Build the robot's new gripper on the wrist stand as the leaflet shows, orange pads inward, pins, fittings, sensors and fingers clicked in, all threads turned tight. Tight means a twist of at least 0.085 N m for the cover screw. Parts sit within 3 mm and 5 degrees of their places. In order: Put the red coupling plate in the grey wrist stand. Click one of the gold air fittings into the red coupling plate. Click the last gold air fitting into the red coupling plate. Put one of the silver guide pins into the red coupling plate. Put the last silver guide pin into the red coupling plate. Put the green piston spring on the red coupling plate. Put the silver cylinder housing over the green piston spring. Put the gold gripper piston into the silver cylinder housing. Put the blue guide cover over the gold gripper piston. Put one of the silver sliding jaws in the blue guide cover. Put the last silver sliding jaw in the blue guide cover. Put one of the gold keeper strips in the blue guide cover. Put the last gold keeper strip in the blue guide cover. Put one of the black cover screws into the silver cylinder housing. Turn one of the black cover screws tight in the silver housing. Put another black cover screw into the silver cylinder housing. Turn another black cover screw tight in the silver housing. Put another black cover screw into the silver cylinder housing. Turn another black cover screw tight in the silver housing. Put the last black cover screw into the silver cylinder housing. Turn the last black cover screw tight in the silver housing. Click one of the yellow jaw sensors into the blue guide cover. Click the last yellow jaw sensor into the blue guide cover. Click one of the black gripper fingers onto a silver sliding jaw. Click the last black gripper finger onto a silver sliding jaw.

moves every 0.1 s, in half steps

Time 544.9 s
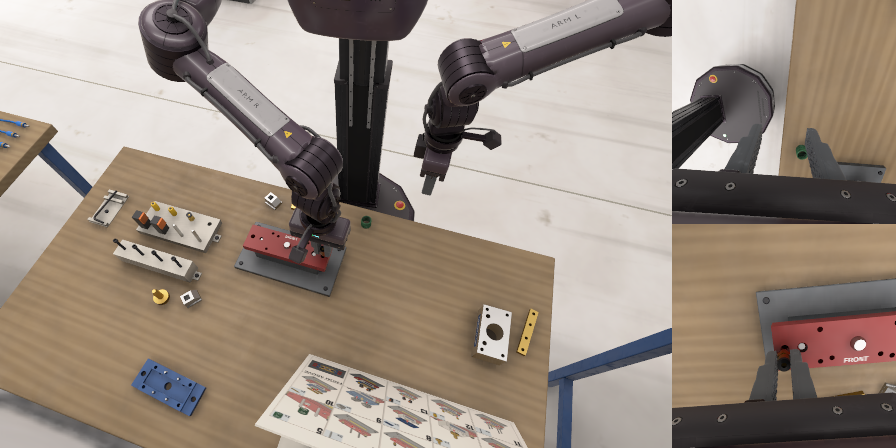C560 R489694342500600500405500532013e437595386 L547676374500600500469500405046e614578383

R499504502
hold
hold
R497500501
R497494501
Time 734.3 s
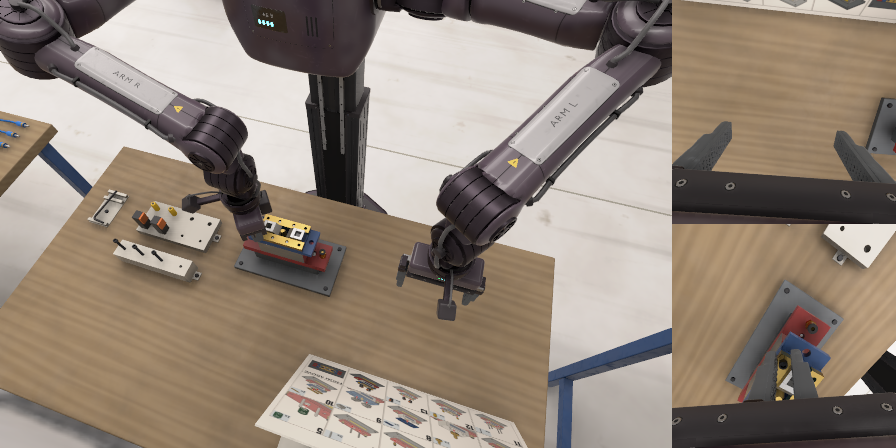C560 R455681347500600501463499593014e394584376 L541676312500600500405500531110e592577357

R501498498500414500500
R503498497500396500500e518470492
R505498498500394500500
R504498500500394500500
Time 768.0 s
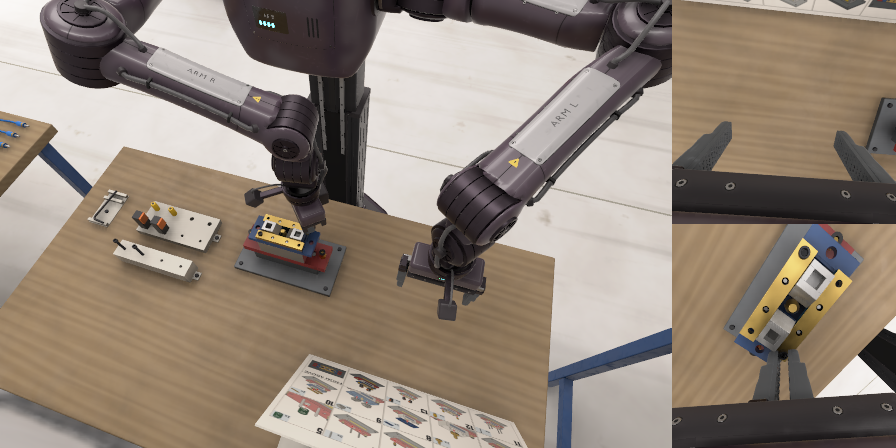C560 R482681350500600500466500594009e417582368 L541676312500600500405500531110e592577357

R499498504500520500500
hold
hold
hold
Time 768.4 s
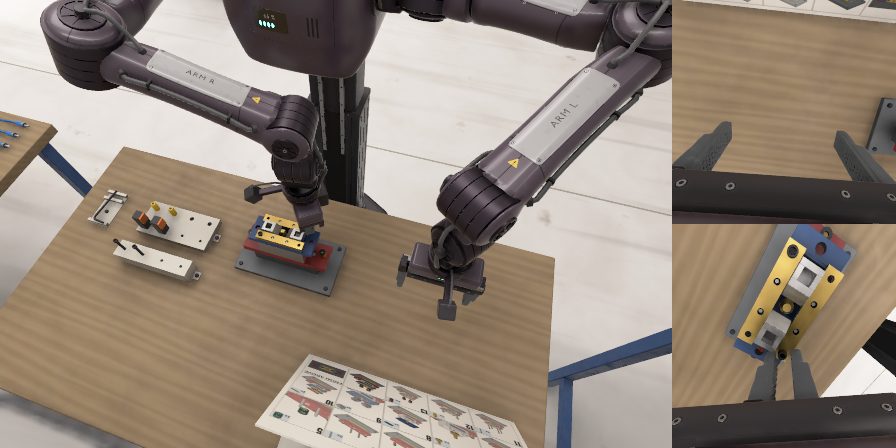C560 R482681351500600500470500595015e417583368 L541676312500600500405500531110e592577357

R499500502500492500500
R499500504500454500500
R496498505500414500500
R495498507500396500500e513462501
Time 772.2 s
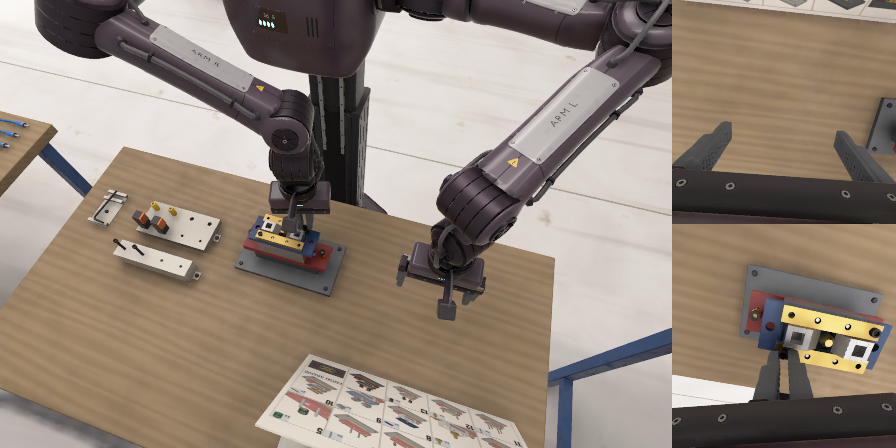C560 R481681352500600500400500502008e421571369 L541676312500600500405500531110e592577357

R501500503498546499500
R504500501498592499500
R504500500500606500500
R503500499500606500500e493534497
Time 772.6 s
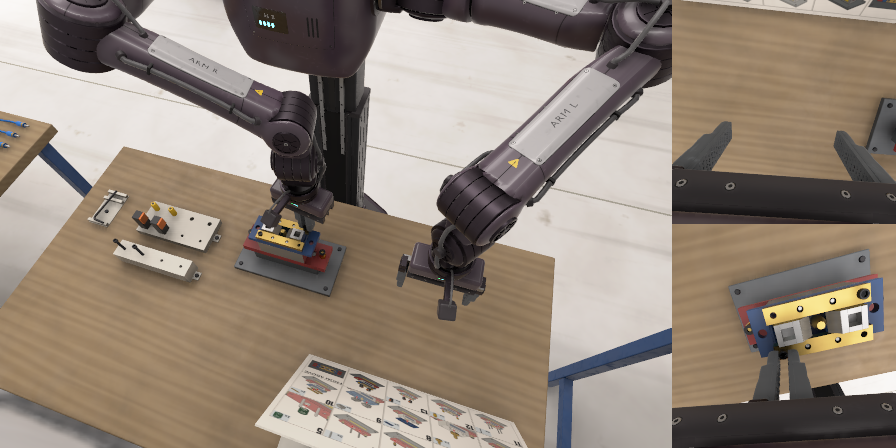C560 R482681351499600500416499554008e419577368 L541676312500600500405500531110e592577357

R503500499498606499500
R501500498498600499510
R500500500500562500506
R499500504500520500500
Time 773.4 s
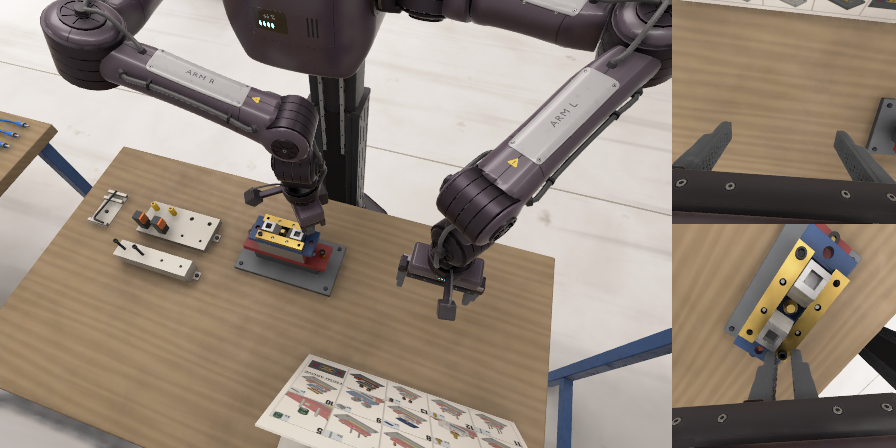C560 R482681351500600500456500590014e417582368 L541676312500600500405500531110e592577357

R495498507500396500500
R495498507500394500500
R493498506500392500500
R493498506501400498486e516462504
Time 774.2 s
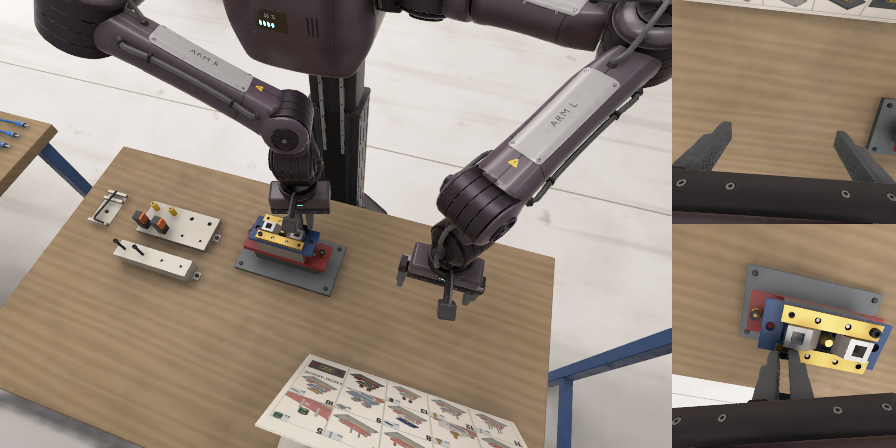C560 R481681352500600500400500502009e421571369 L541676312500600500405500531110e592577357

hold
R499500502500508500500
R501500503500546500500
R504500501498586499500
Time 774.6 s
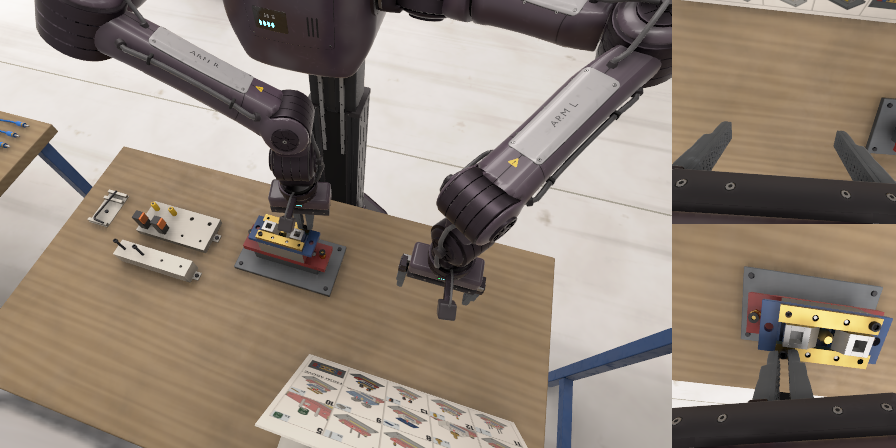C560 R481681352500600500402500518009e420573369 L541676312500600500405500531110e592577357

R504500500498604499500
R503500499500608500500e493534497
R503500499500608500500
R501500498500600500510
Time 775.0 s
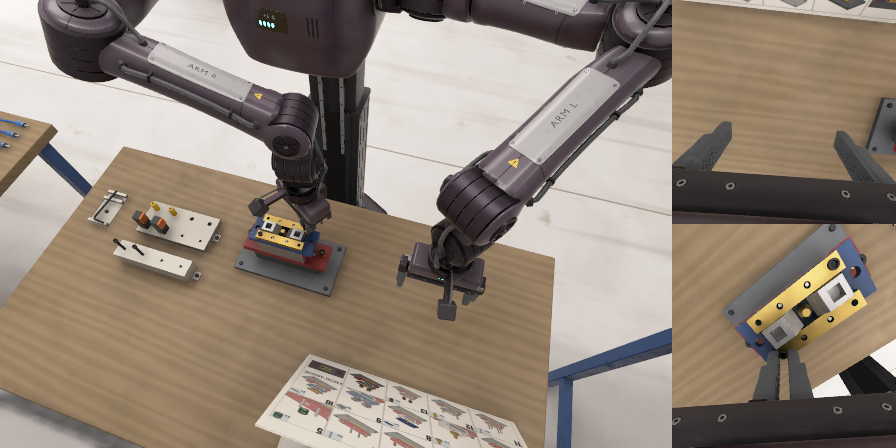C560 R482681351500600500445500584009e418580368 L541676312500600500405500531110e592577357

R500500500500560500506
R499500504500520500500
hold
R499498504498492499500
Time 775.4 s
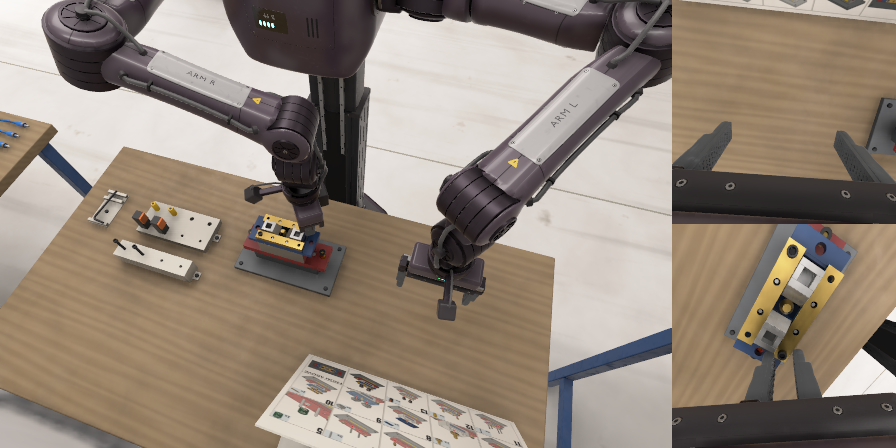C560 R482681351500600500470499595018e417583368 L541676312500600500405500531110e592577357

R499498504500454500500
R496498505500412500500e511468500
R495498507500396500500
R495498507500394500500
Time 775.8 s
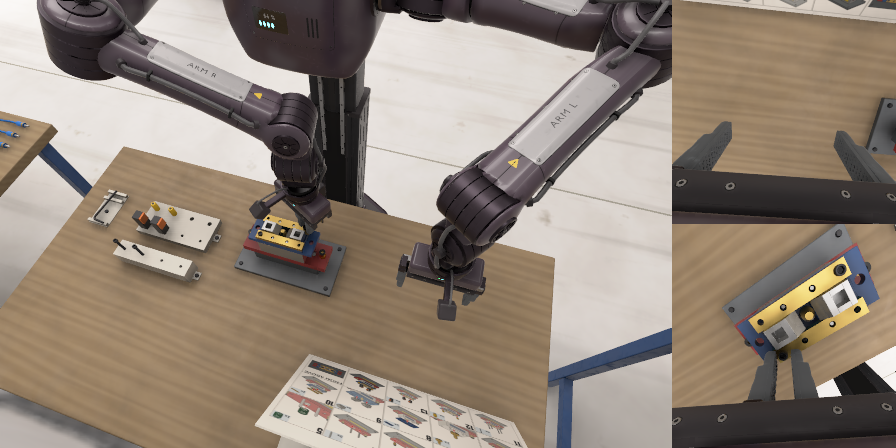C560 R482681351500600500424500565015e418578368 L541676312500600500405500531110e592577357

R493498506500392500500
R491498505500400500485e514466503
R494498504500440500500e512474503
R499498504501480498500
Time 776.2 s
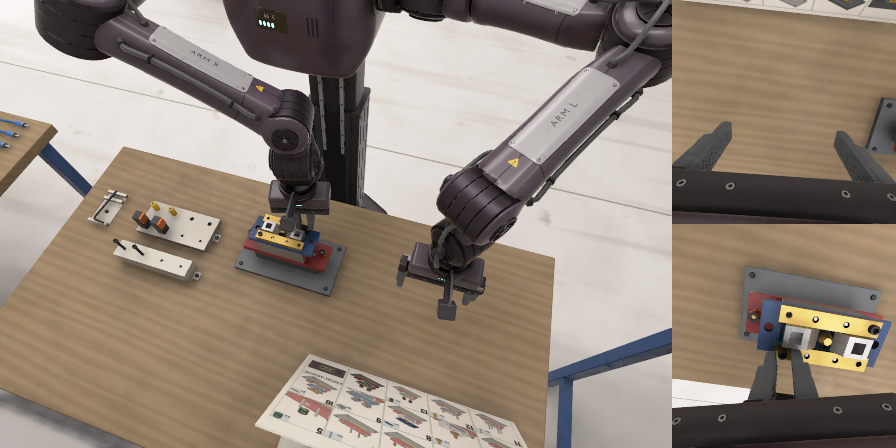C560 R481681352499600500400499504015e421571369 L541675312500600500405500531110e592577357

hold
R497500501500500500500
hold
R499498502500508500500
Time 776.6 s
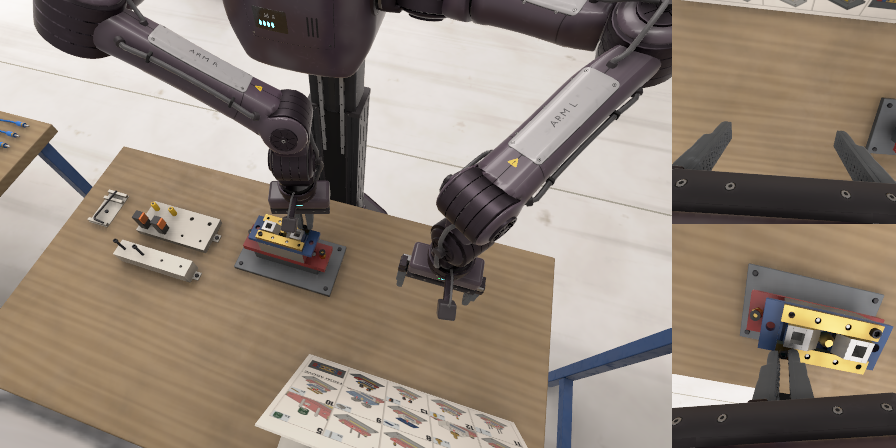C560 R481681352500600500400500502009e420571369 L541676312500600500405500531110e592577357

R501500503500546500500
R504500501499586502500
R504500500500604500500
R503498499498608499500
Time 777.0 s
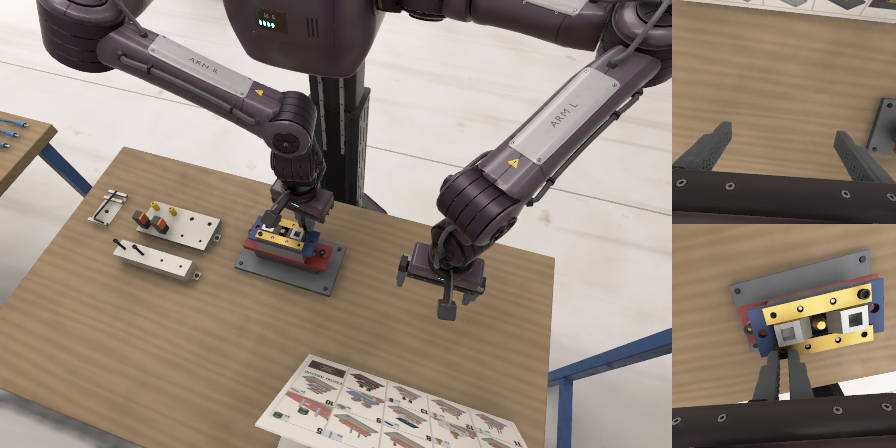C560 R482681351500600500416500554009e418577369 L541676312500600500405500531110e592577357

R503498499498608499500e496532499
R501498498500600500510
R500498500500560500506
R499498504500520500500
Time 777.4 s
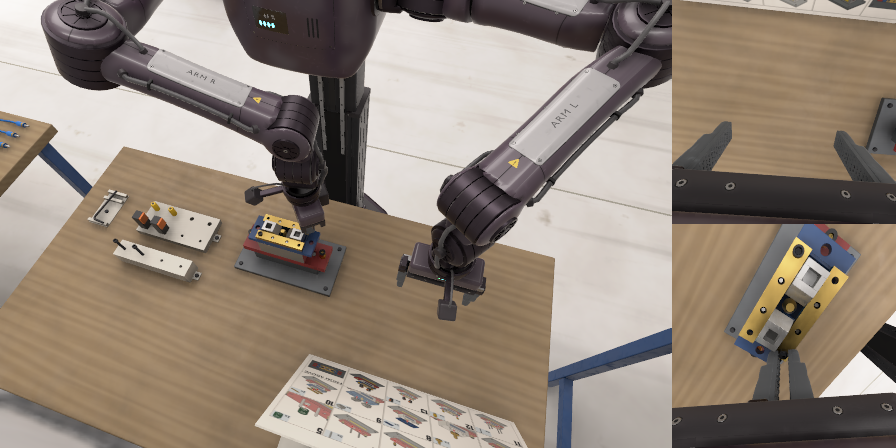C560 R482681350500600500468500595009e417583368 L541676312500600500405500531110e592577357

hold
hold
hold
R499500502500492500500
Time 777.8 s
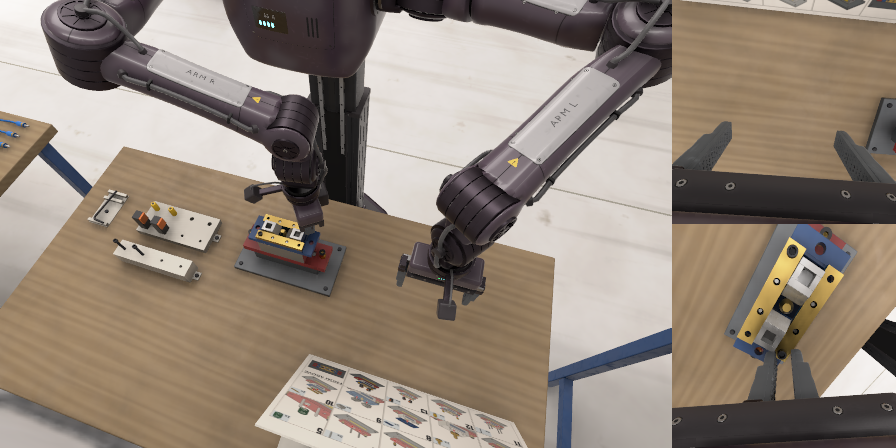C560 R482681351500600500470500595015e417583368 L541675312500600500405500531110e592577357

R499500504500454500500
R495498507500414500500
R494498509500396500500
R495498507501392498500e510464502
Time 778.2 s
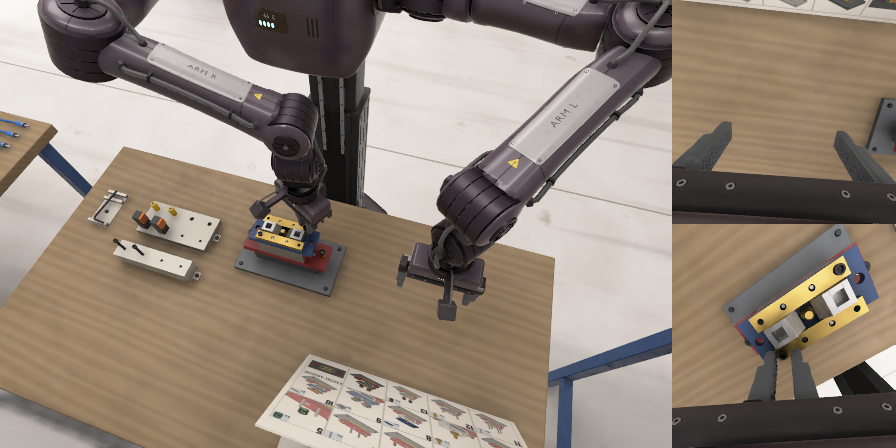C560 R482681351500600500432499573015e418579368 L541676312500600500405500531110e592577357

R493498506500392500500e512462503
R492498503500400500485e514464503
R495500502500440500500
R497498503500480500500
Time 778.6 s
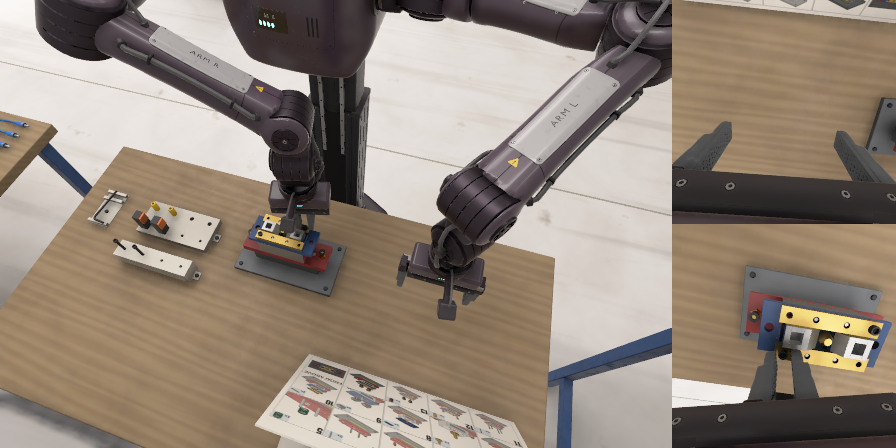C560 R481681351499600500400499504015e421571369 L541676312500600500405500531110e592577357

R499498504
hold
hold
R499498502498508499500
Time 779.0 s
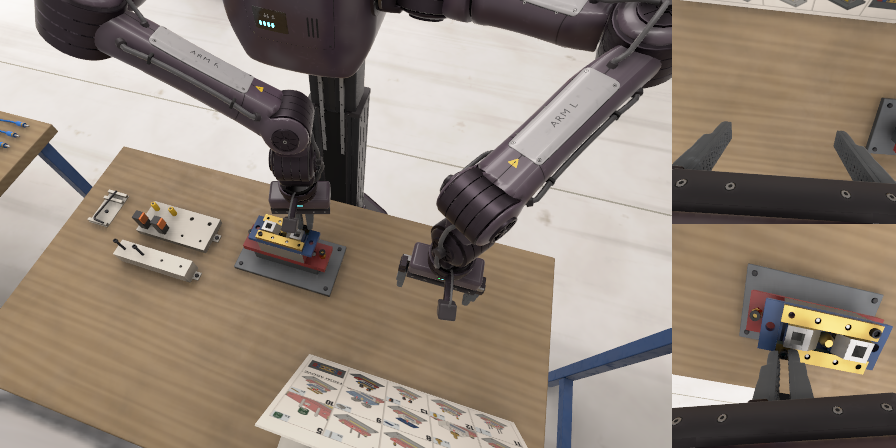C560 R481681352500600500400500502009e421571369 L541676312500600500405500531110e592577357

R501498503498546499500
R504498501500586500500
R504498500500604500500
R503498499498606499500e494530498
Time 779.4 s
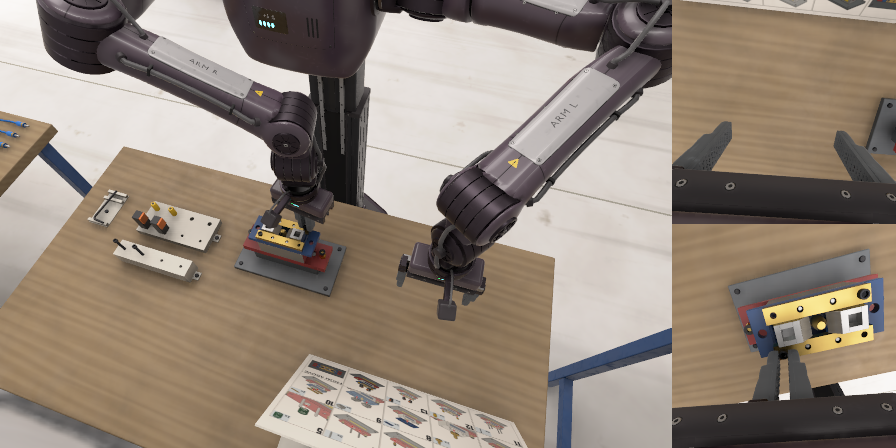C560 R482681351499600500416499554009e418577368 L541676312500600500405500531110e592577357

R503498499498606499500
R501498498500600500510
R500498500500562500506
R499498504498520499500
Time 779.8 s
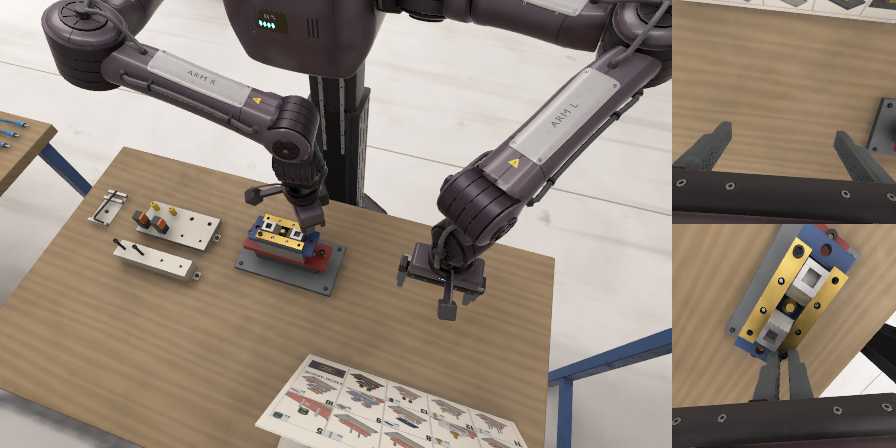C560 R482681350500600500469500595009e417583368 L541676312500600500405500531110e592577357

R499498504
R499498504500492500500
R499498504500454500500
R498500506500414500500
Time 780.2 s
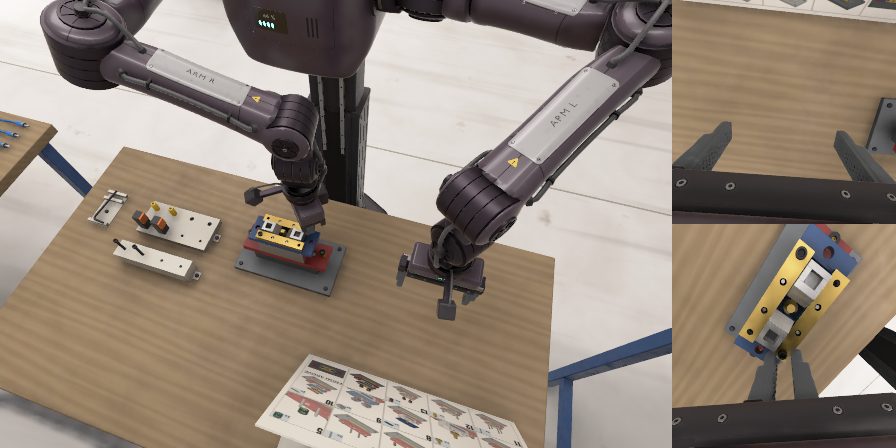C560 R482681351500600500456500590015e417582368 L541676312500600500405500531110e592577357

R494500509500396500500e513464501
R494498509500392500500
R493498506500392500500
R492498503500400500485
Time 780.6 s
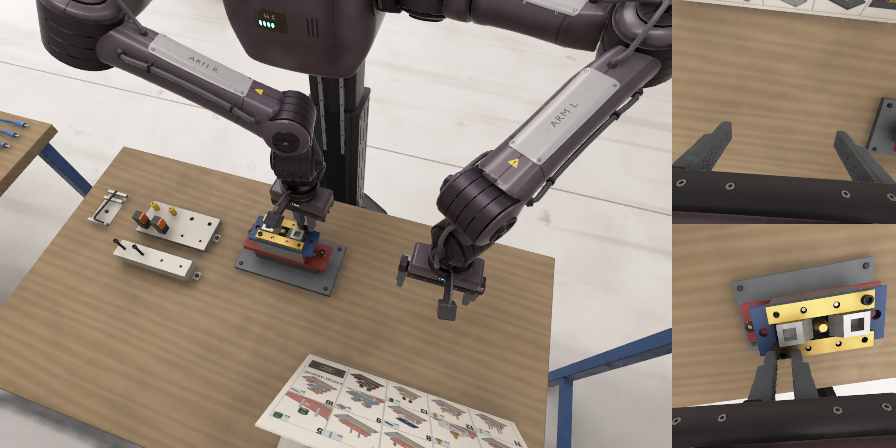C560 R481681352500600500404500529015e419574369 L541676312500600500405500531110e592577357

R495498502500440500500
R499498504500480500500
hold
hold
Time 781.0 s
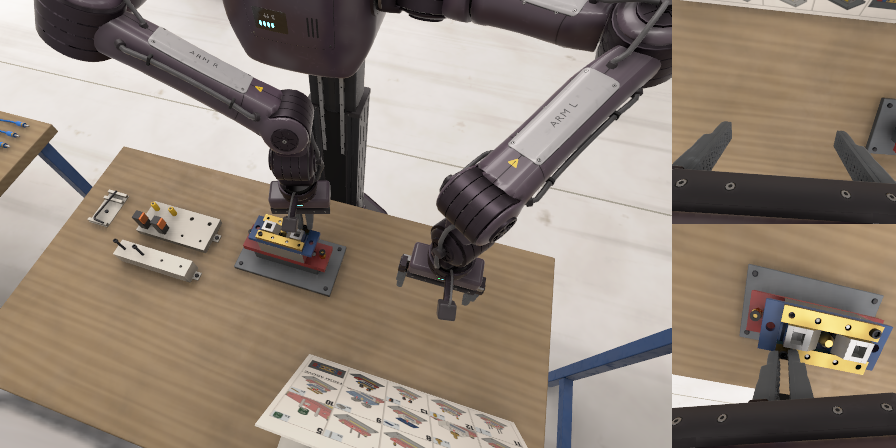C560 R481681352500600500400500502008e420572369 L541676312500600500405500531110e592577357

hold
R501498503500546500500
R504498501500592500500e491528496
R504498500500606500500
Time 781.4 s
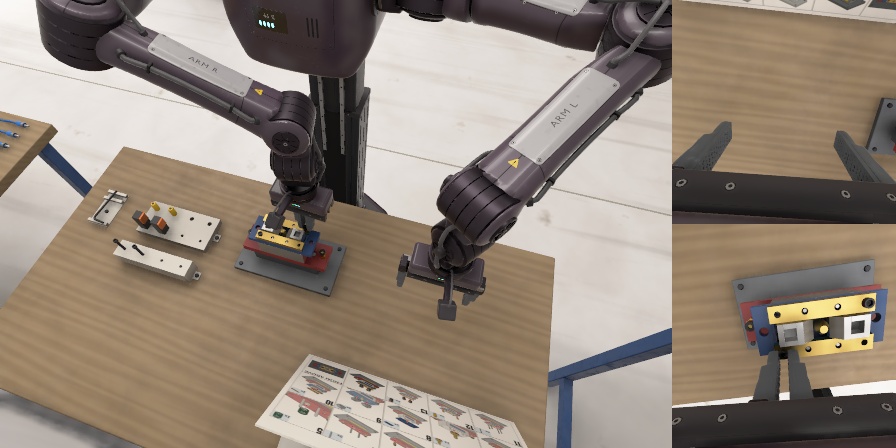C560 R481681351500600500411500545008e419575369 L541676312500600500405500531110e592577357

R504498500498608499500
R503498499498608499500
R501498498500598500510e492528499
R500498500500560500506
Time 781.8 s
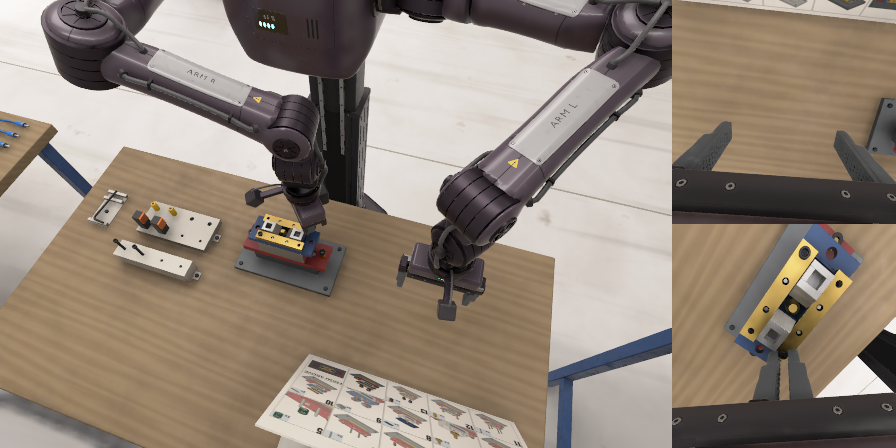C560 R482681350500600500466500594008e417583368 L541676312500600500405500531110e592577357

R499498504500520500500
R499498504
hold
hold
R499500504500492500500
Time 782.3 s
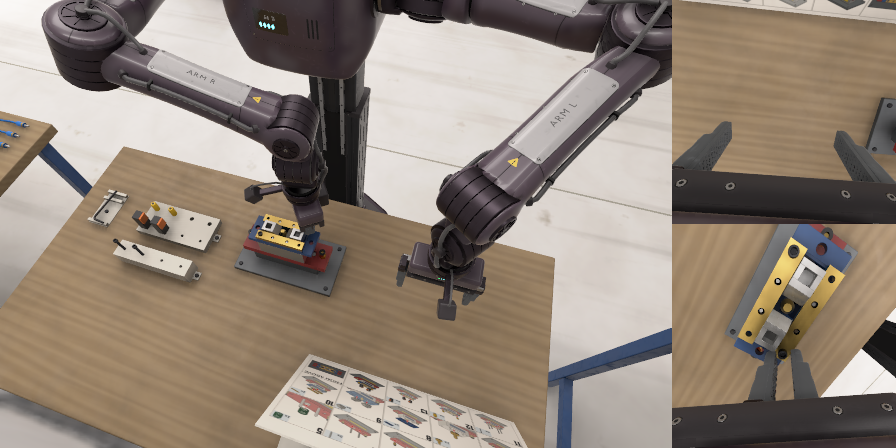C560 R482681350500600500469500595014e417583368 L541676312500600500405500531110e592578357

R498500506500454500500
R497498507500414500500
R495498507500398500500e511466500
R493498506501394498500e514462501
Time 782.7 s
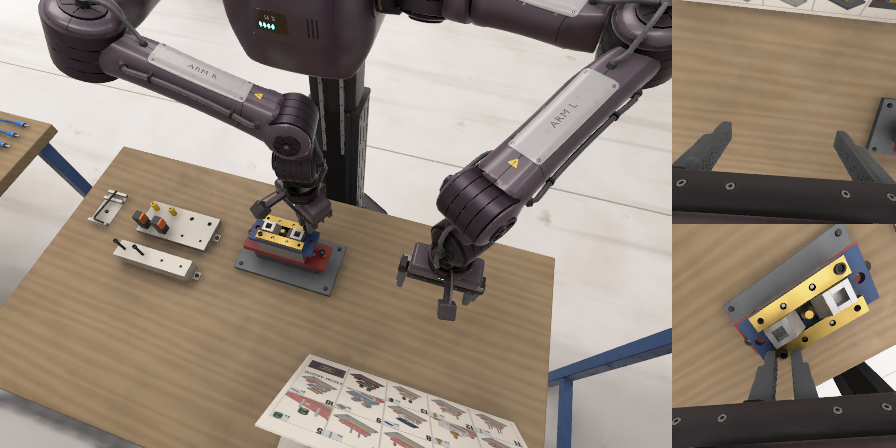C560 R482681351499600500424499565014e418578368 L541676312500600500405500531110e592577357

R493498506501392498500e512462503
R493498506500400500486e514468503
R495498502500440500500
R497500501500480500500
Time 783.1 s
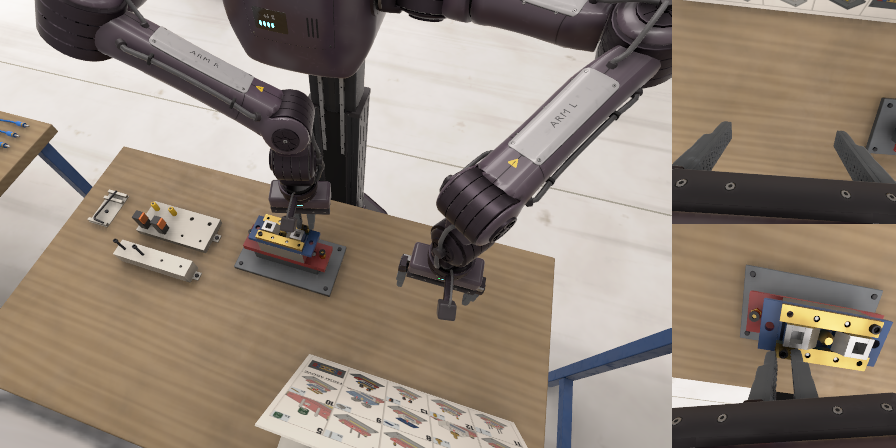C560 R481681352500600500400499504014e420572369 L541676312500600500405500531110e592577357

hold
hold
hold
R499498504498508499500
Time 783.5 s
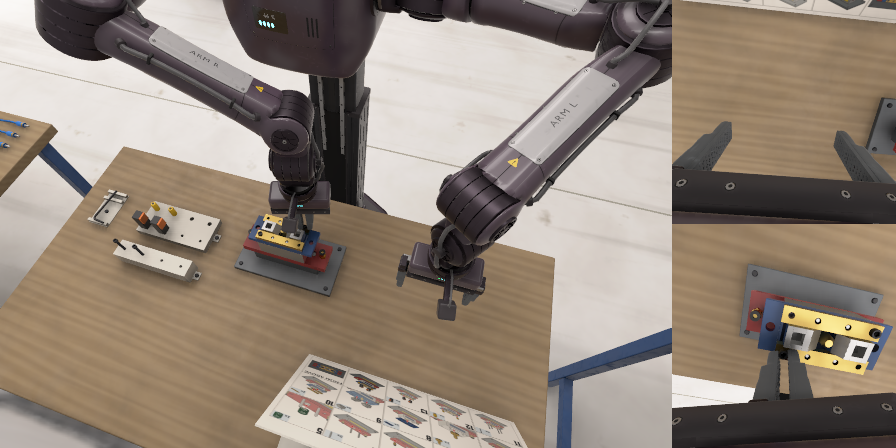C560 R481681351500600500400500503008e421571369 L541676312500600500405500531110e592577357

R501498503498546499500
R504498501500586500500
R504498501500604500500
R504498500500606500500e493534497
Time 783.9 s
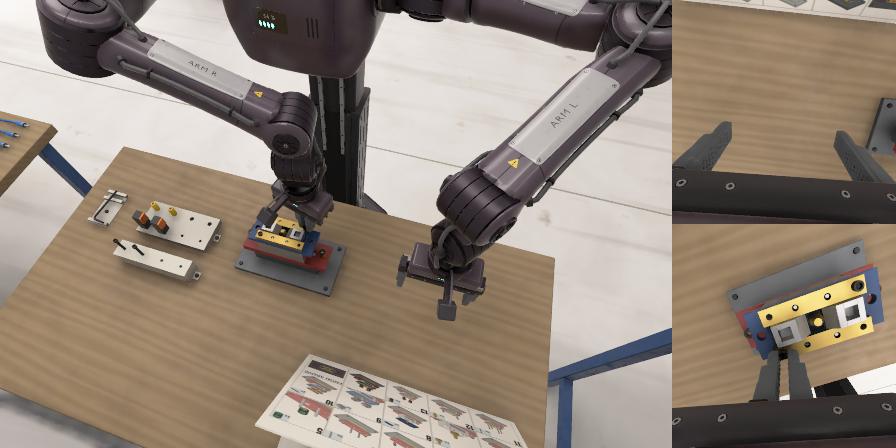C560 R482681351500600500422500563008e418577368 L541676312500600500405500531110e592577357

R503498499500608500500
R503498499498600499510
R500498500498560499506
R499498504500520500500
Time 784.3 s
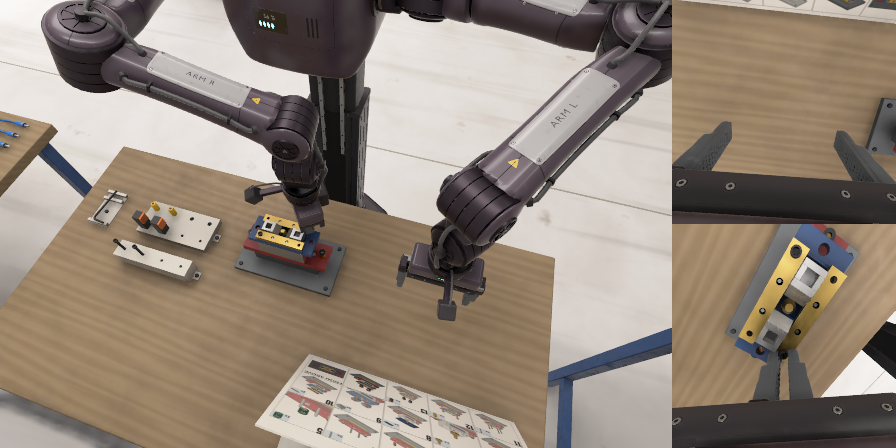C560 R482681350500600500469500595009e417584368 L541676312500600500405500531110e592577357

R499498504
hold
hold
R497500503500492500500
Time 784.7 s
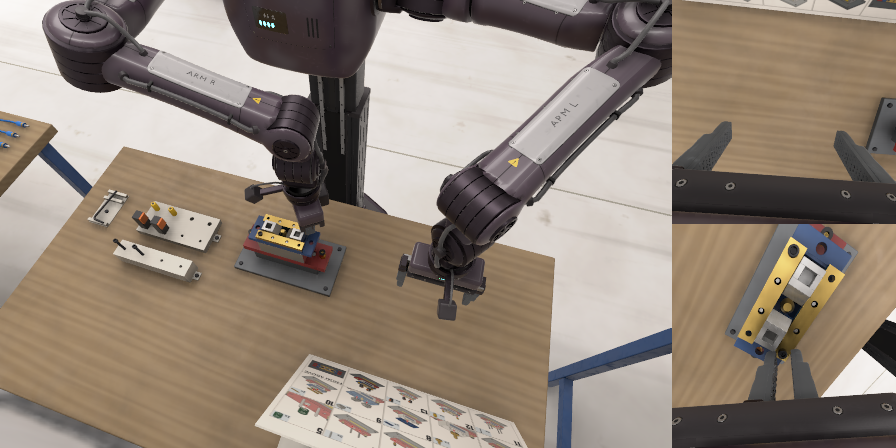C560 R482681350500600500469500595014e417584368 L541676312500600500405500531110e592577357

R496500505500454500500e504482500
R497498507500414500500
R497498507501396498500
R495498507501394498500e514464501
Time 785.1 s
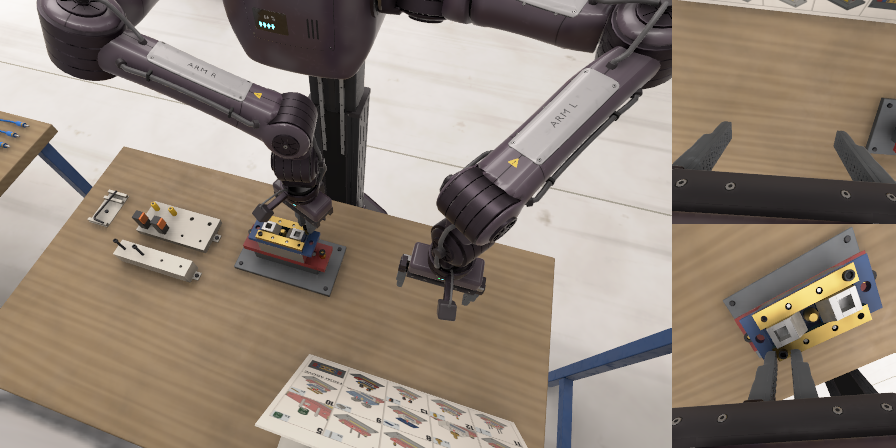C560 R482681351500600500418500557014e418579368 L541676312500600500405500531110e592578357

R493498506500394500500
R493498506500400500486
R494500504500438500500
hold
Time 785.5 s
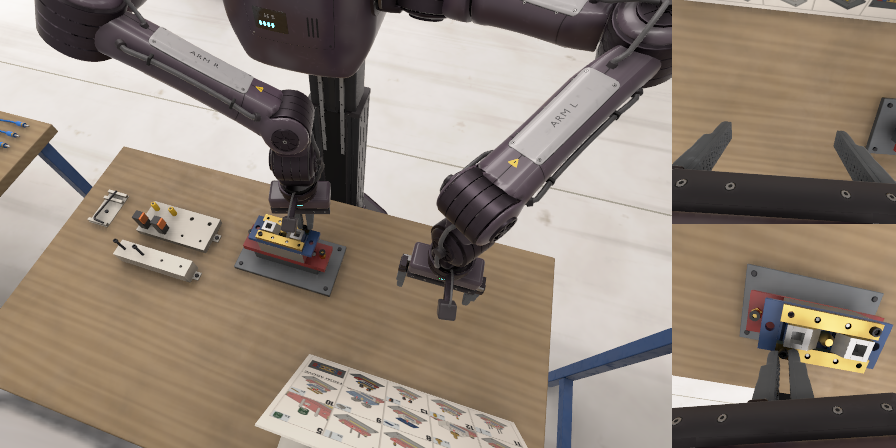C560 R481681352500600500400500503009e420572369 L541676312500600500405500531110e592577357

hold
R499498502500508500500
R502498501498546499500
R504498501498586499500
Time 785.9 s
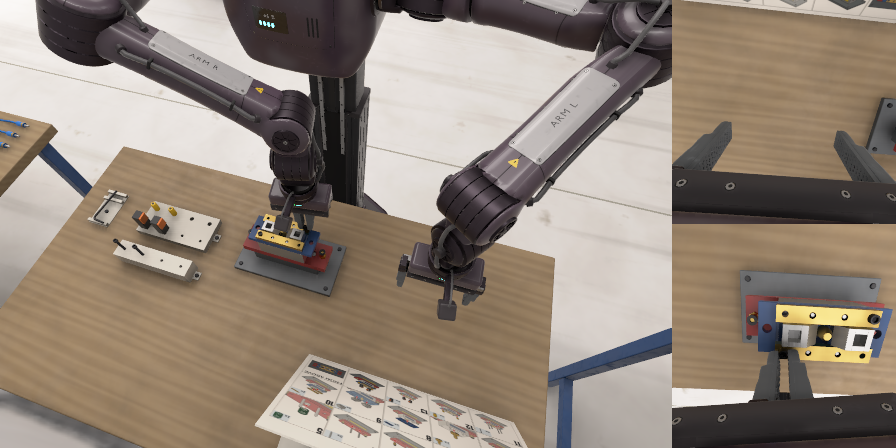C560 R481681352500600500404500527009e420573369 L541676312500600500405500531110e592577357

R504498500500604500500
R503498499500606500500e494532498
R501498498498606499500
R501498498498600499510
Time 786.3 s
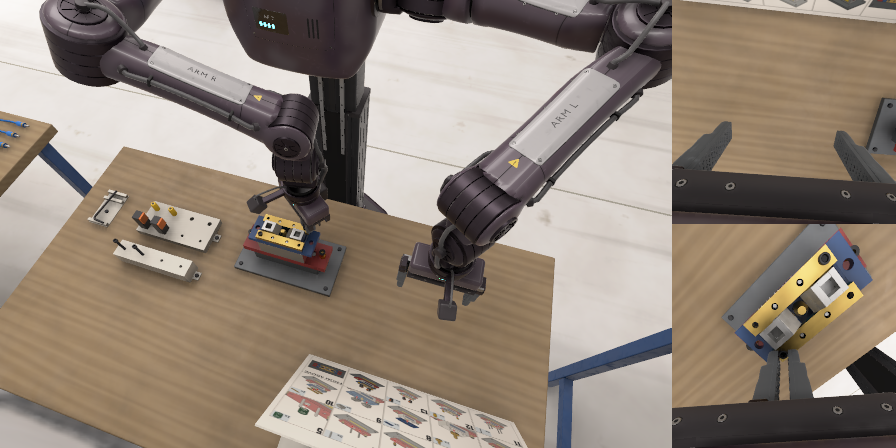C560 R482681351500600500453500588009e417581368 L541676312500600500405500531110e592577357

R498498499500562500506
R497498503500520500500
hold
hold
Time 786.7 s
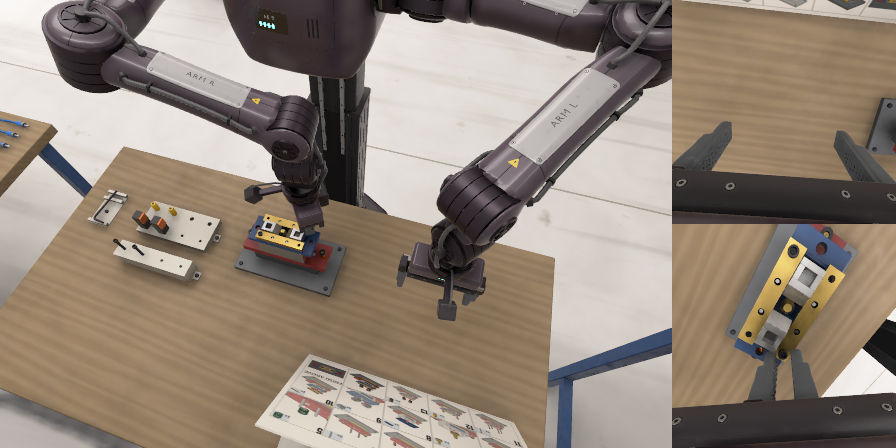C560 R482681350500600500470500595015e416584368 L541676312500600500405500531110e592577357

R499498504
R499498502500492500500
R499498504500454500500
R497500507500414500500e509470499
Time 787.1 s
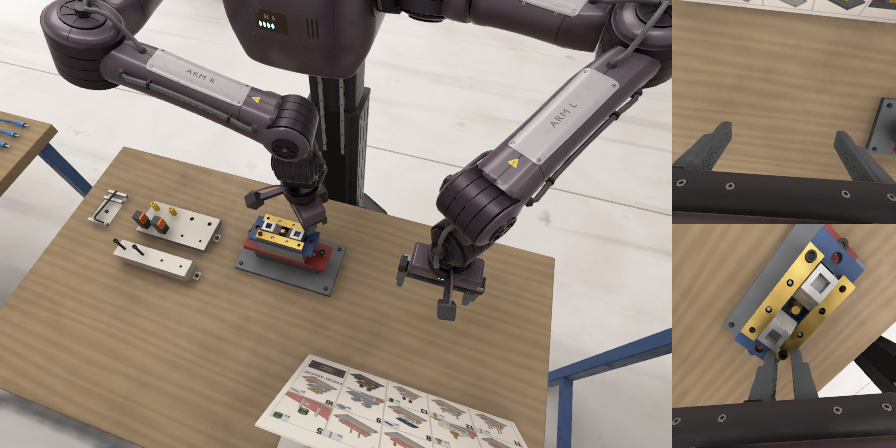C560 R482681351500600500447500585015e417583368 L541676312500600500405500531110e592577357

R496500509500396500500e511464500
R495498507500392500500e514462501
R493498506500392500500
R492498503500402500485
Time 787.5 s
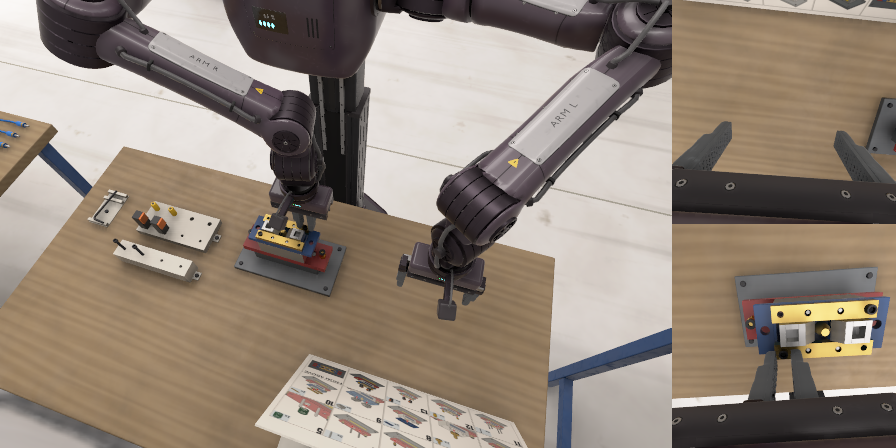C560 R481681352499600500402499520015e419574369 L541676312500600500405500531110e592577357

R495498502501440498500
R499498504501480498500
hold
hold
R499500504500500500500
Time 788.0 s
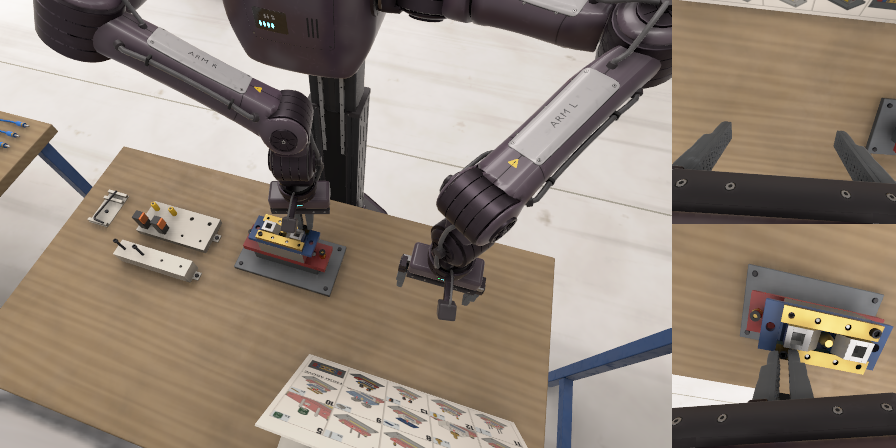C560 R481681351500600500400500502009e420572369 L541676312500600500405500531110e592577357

R499500504500508500500
R501500503500546500500
R504500501500586500500
R504500501500604500500e497530497
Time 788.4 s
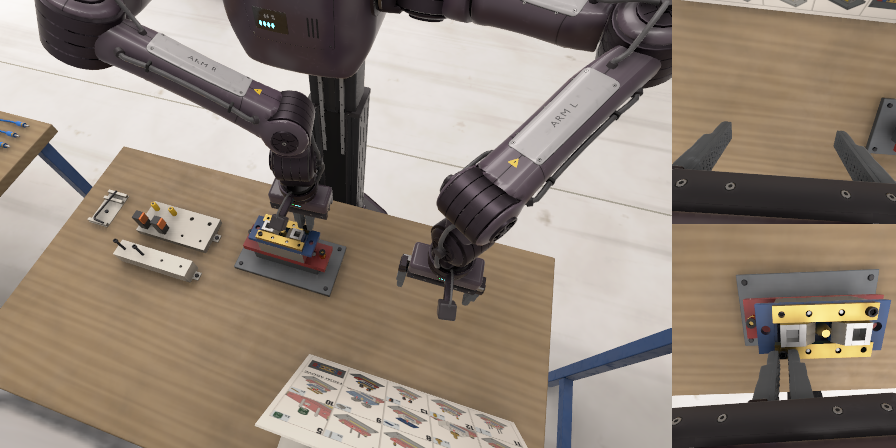C560 R481681351500600500407500536009e418576369 L541676312500600500405500531110e592577357

R504500500500606500500
R503500499500606500500
R503498499500600500510
R500498500500562500506
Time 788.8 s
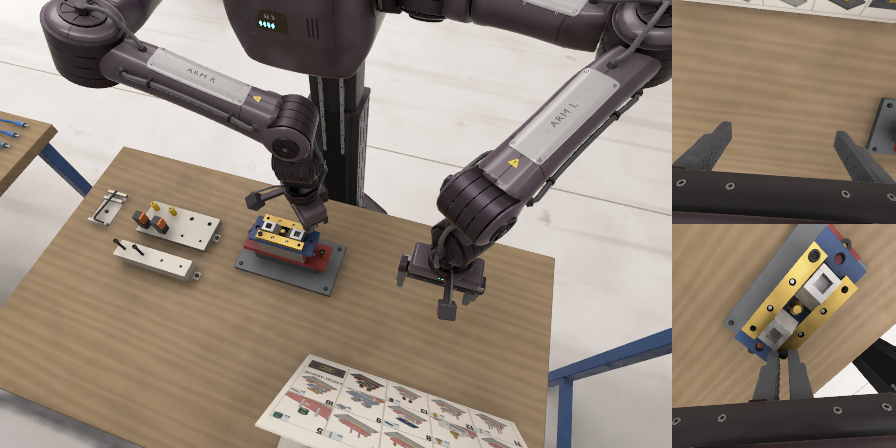C560 R482681350500600500461500592009e417583368 L541676312500600500405500531110e592577357

hold
hold
R499500504500492500500
R498500506500454500500
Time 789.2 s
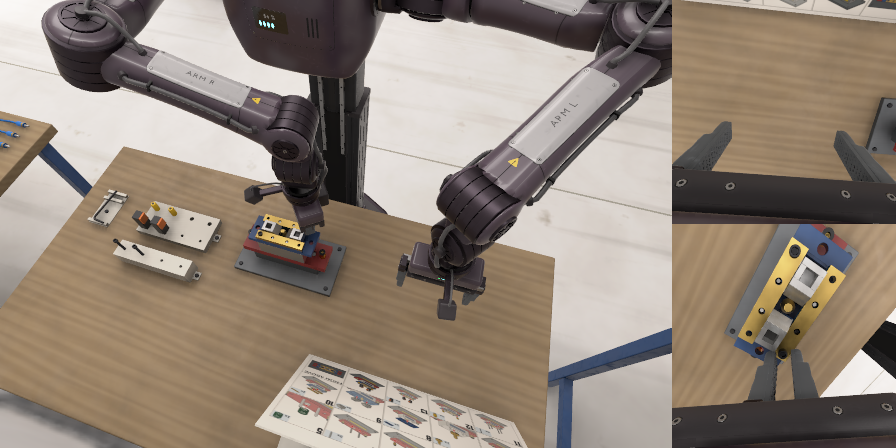C560 R482681351500600501467499595015e417584368 L541675312500600500405500531110e592577357

R495498507500414500500
R495498507500396500500e511466500
R495498507500394500500e513462501
R493498506500394500500e512462503
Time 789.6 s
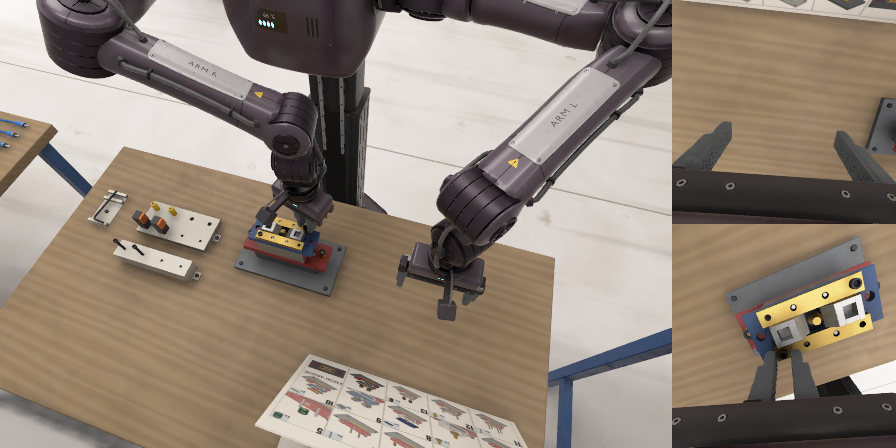C560 R482681351499600500413499548015e419577368 L541676312500600500405500531110e592577357

R493500506501400498485e509466504
R496498505501438498500
R497498501500480500500
hold
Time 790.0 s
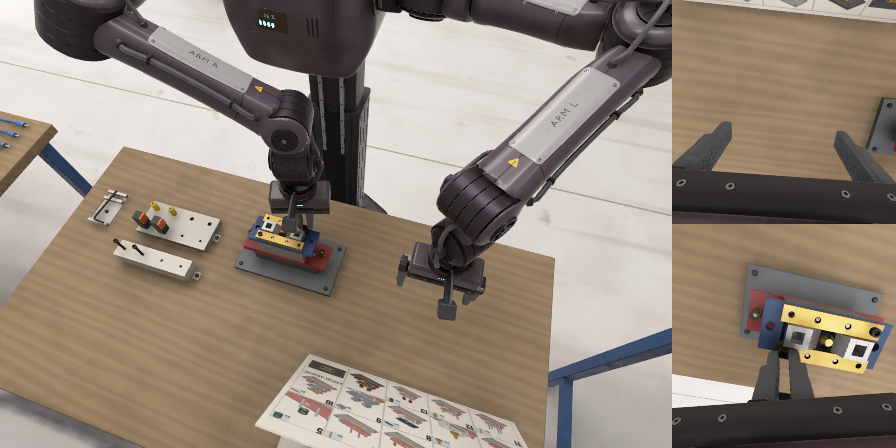C560 R481681352500600500400500502010e420572369 L541676312500600500405500531110e592577357

hold
hold
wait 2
R502500501498546499500
R504500501498592499500
